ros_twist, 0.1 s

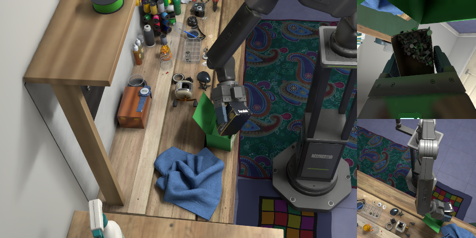R 375 309 143, -20 83 -52, -75 -47 -47, 72. Camera 330 1163 1254, 15 -60 -79, -99 -14 -9

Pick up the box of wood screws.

twist: {linear: {x: 0.022, y: -0.009, z: 0.010}, angular: {x: 0.37, y: 0.24, z: -0.30}}
gripper: {position: 0.066}
